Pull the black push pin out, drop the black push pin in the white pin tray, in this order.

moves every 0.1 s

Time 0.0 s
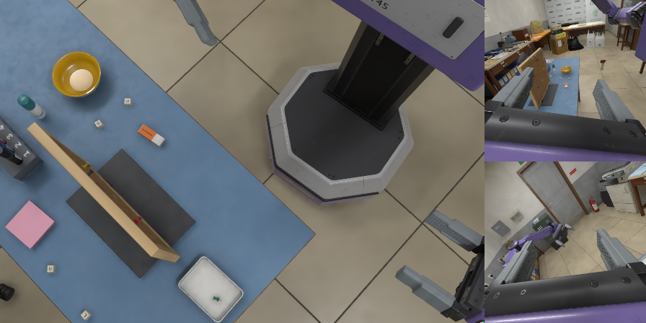C577 R503628321548507413420543459094e472666441 L563670258419507558557533575094e677651271

R500500500500500500490
R495506498500502501500
R487515494501505502491
R476529489502509504500
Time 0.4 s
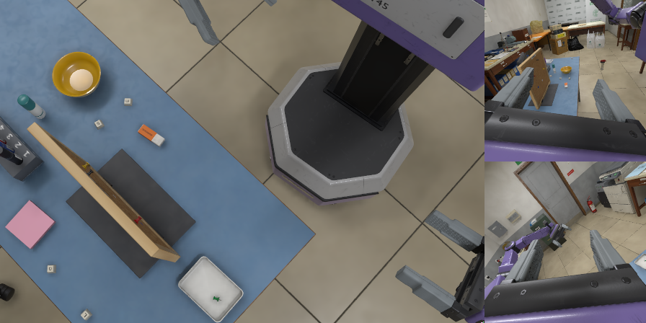C577 R501631319546508411418542461074e473667441 L563670258419507558557533575094e677651271

R466541484503514506490
R459550481504517507500
R456554479504519508491
R455555479504520508500
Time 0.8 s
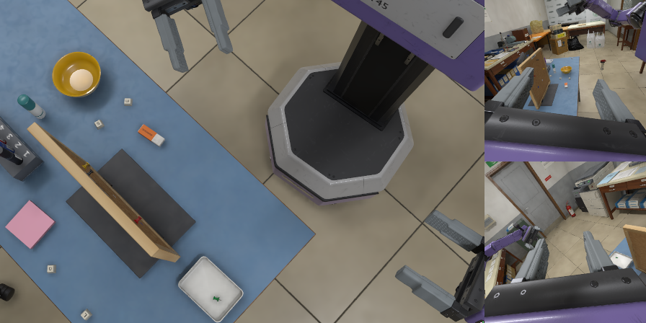C577 R488646313528514405409537479055e474670443 L563670258419507558557532575094e677651271

R454556480504521509490
R455555481504522509500
R457555483504522509500
R460552485503522509490
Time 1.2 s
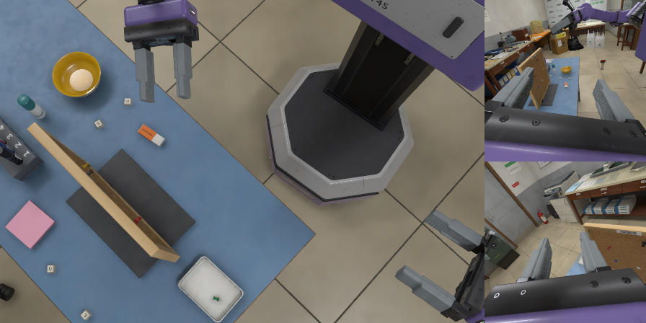C577 R473664307503520402404528503036e474670443 L563670258419507558557533575094e677651271

R465549488503521508500
R469547490502521508490
R472546492502521508500
R473545494502521508500
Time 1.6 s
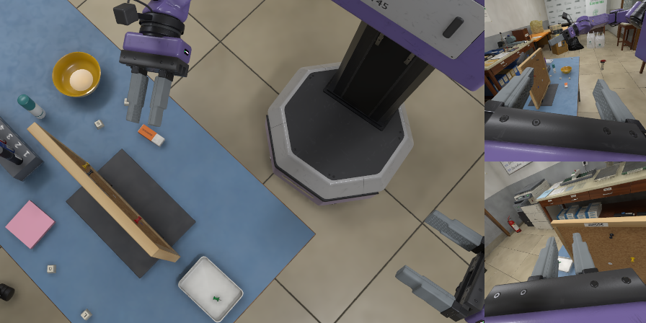C577 R463681303479523405405519526026e472668440 L563670258419507558557533575094e677651271

R474545495502522508500
R475544496502522509500
R477541497501523509500
R480536497501523509500
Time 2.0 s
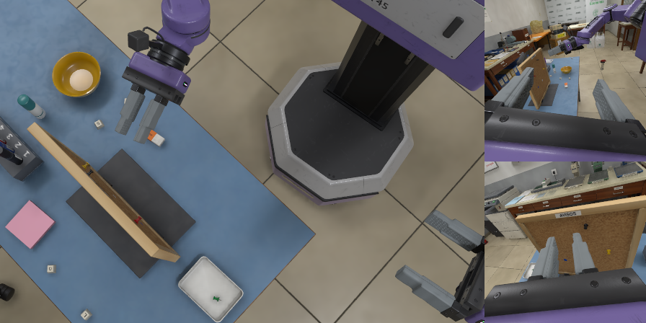C577 R454695302454522414413509549026e466660431 L563670258419507558557533575094e677651271

R483528496501521508500
R485521496501519507500
R488513496501516506500
R491507497501513505500
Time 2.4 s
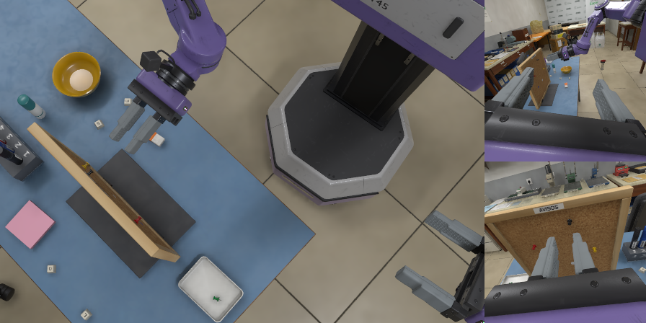C577 R450702301436519426424502565026e461653414 L563670258419507558557532575094e677651271

hold
hold
hold
R500500500500501500500
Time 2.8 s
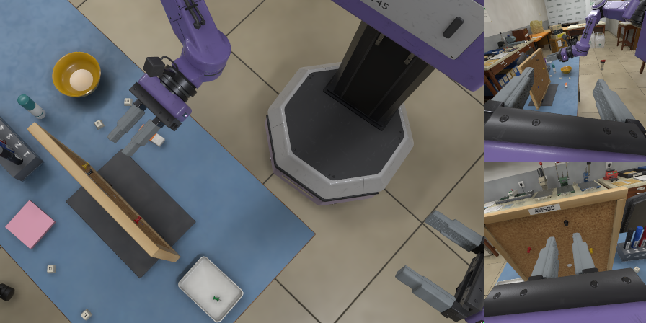C577 R449702301432518429428500569026e461651408 L563670258419507558557533575094e677651271

hold
hold
hold
R491499493
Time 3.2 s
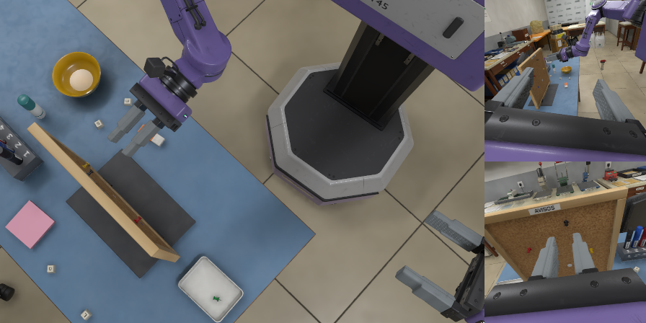C577 R449703300432518429428500570026e461651408 L563670258419507558557532575094e677651271

R483499485
R476499479
R475501477
R478500479
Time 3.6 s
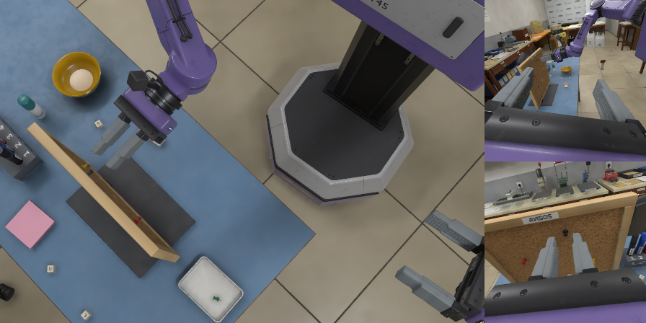C577 R441703294431518429428500570026e461650403 L563670258419507558557532575094e677651271

R482500482
R487499487
R491499491
R494500495
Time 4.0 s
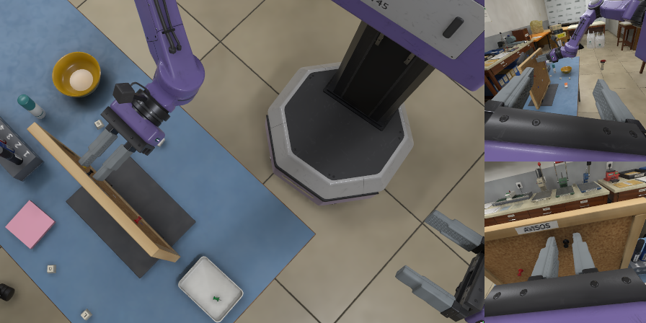C577 R437702290431518429428500570026e460650399 L563670258419507558557533575094e677651271

R497500498
hold
R500500500500500500474
hold
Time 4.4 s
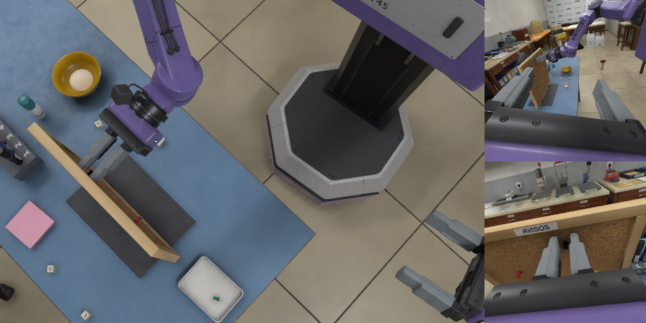C577 R436702289431518429428500570018e460650399 L563670258419507558557533575094e677651271

R500500500
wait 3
R502500502
R504500504
R508500508
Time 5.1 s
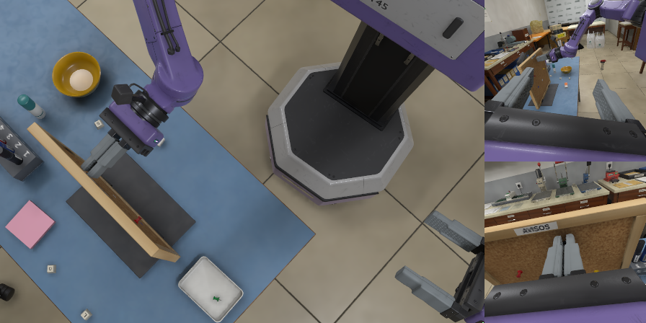C577 R437702289431517429428500570006e460650399 L562670258419507558557532575094e677651271

R512500512
R516500517
R518499518
R515500516
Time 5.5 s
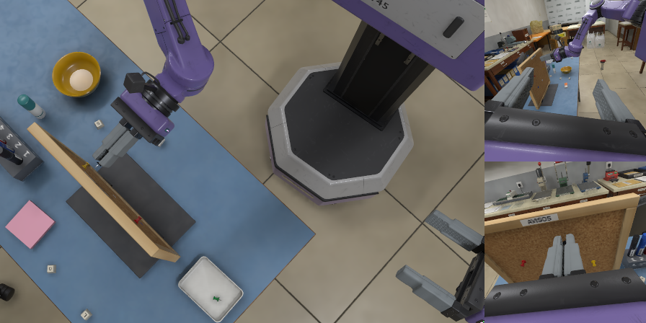C577 R442702295432518429428500570006e461650403 L563670258419507558557533575094e677651271

R512500512
R507500508
hold
hold
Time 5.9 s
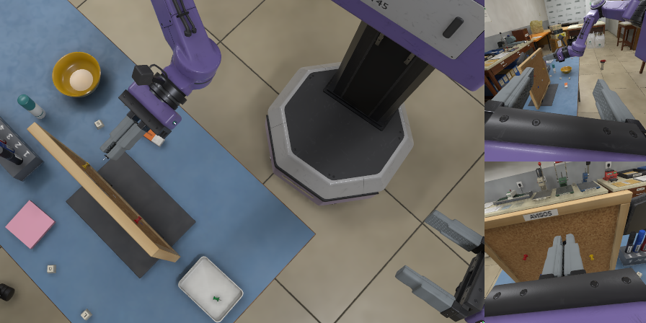C577 R444702297431518429428500570006e461651406 L563670258419507558557533575094e677651271

hold
hold
R510506496501500499500
R521512492502500497500
R534521485504501494500
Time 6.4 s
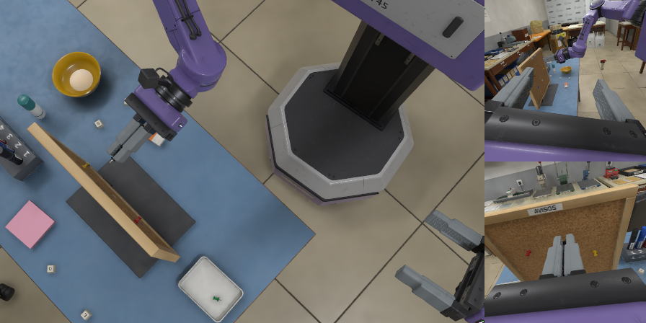C577 R448705296432520430428500570006e461650403 L563670258419507558557533575094e677651271

R542528478505502492500
R546534471506502492500
R547535466507502491500
R547534464507501491500
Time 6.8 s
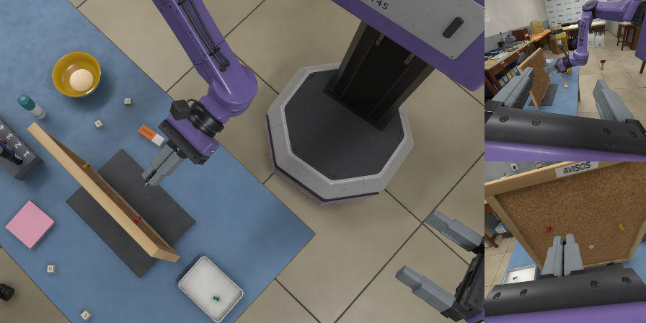C577 R462715287432530433430502572006e462650384 L563670258419507558557532575094e677651271

R548533463507501491500
R548532463506501492500
R547530462506502493500
R546530460506502493500
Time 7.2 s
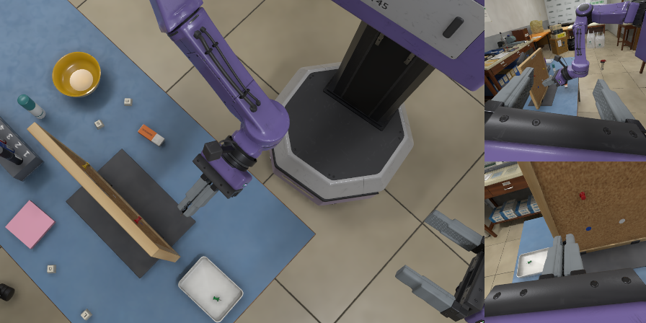C577 R477725274434541437432503573006e469655365 L563670258419507558557533575094e677651271

R544530459507502493500
R541533458507501492500
R535535457507501492500
R522539456508502491500
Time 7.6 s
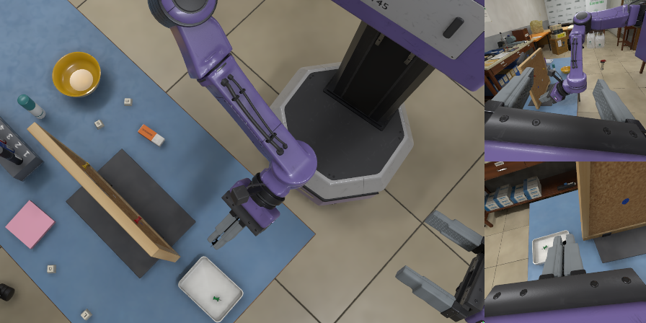C577 R490737260436551442434502575006e479663349 L563670258419507558557533575094e677651271

R508542456509502491500
R492542463509502491500
R482539471508502492500
R478532482507502493500
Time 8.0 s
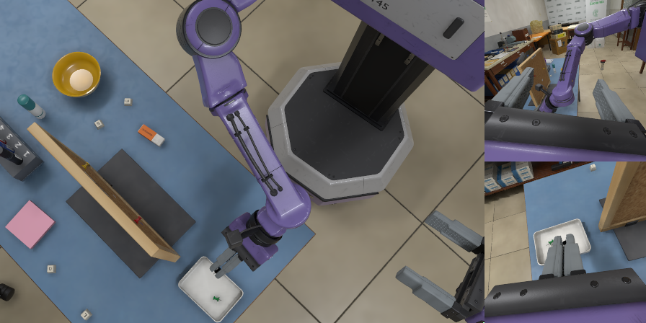C577 R489750248440563450437501577006e488675342 L563670258419507558557532575094e677651271

R480526489505501494500
R487516495
R492508498502500499500
R496502500501500500500
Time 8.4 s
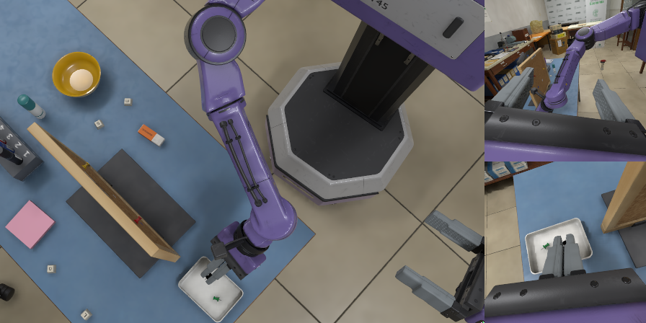C577 R485755246442567453437500578006e491680342 L563670258419507558557532575094e677651271

R498500500
hold
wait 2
R495509496
R491518492
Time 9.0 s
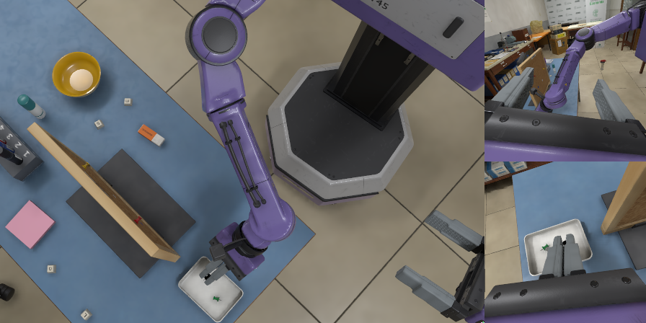C577 R484757245442567453437500578006e491681342 L563670258419507558557533575094e677651271

R492524493
R496523495
R499518499
R500512500500500500514
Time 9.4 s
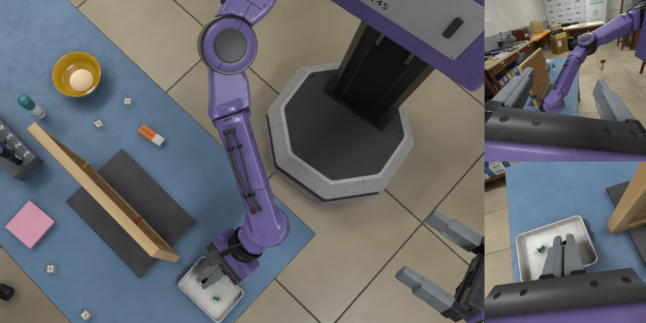C577 R482764244442567453437500578006e496686341 L563670258419507558557532575094e677651271

R500507501
hold
hold
hold
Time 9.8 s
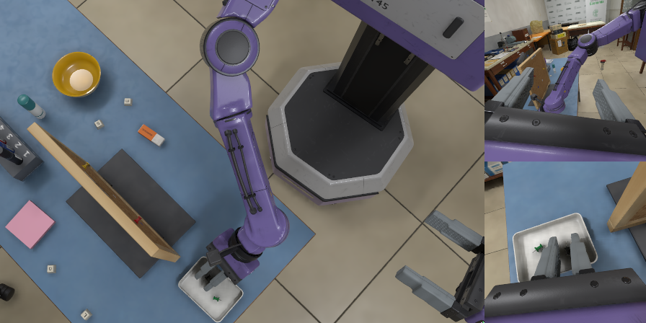C577 R482765244442567454438500578020e497687341 L563670258419507558557532575094e677651271

hold
hold
R503492503
R506483505500500500509
R512468510
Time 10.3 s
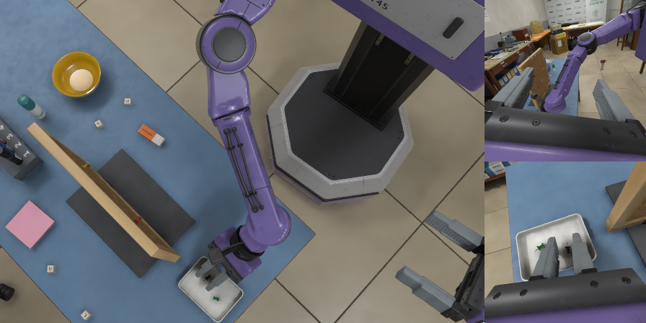C577 R484762245442567454437500578030e495686341 L563670258419507558557532575094e677651271

R516457514500500500540
R520448516
R521445517500500500536
R519450516
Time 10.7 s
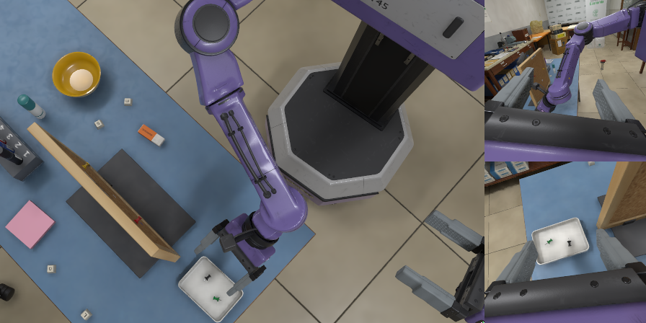C577 R490746250442567453437500578094e488674343 L563670258419507558557533575094e677651271

R516459514
R510474509
hold
hold
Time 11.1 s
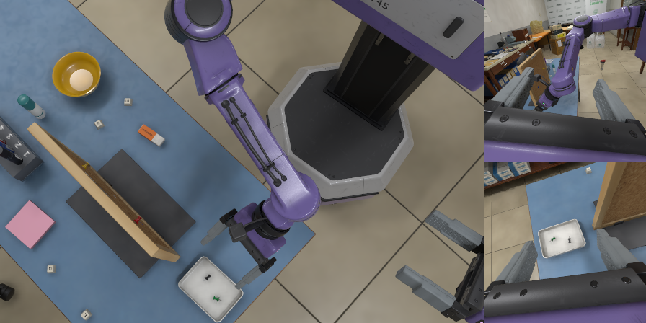C577 R493737253442567453437500578094e485667344 L563670258419507558557533575094e677651271

hold
hold
hold
hold
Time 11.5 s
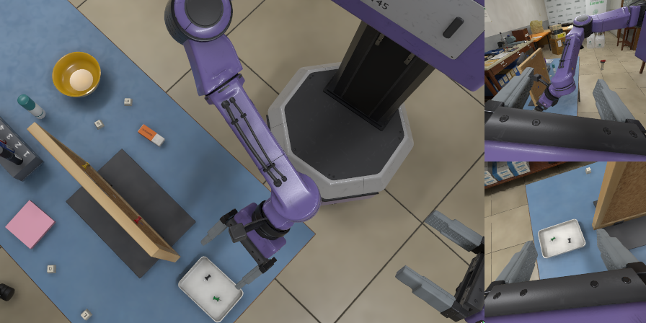C577 R493737253442567453437500578094e485666344 L563670258419507558557533575094e677651271

hold
hold
hold
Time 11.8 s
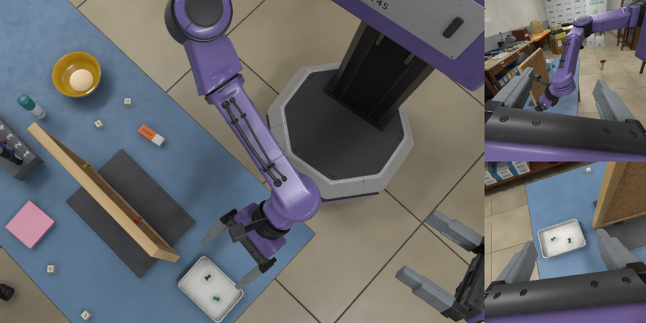C577 R493737253442567453437500578094e485666344 L563670258419507558557533575094e677651271

hold
hold
hold
hold
hold
R500499500
done
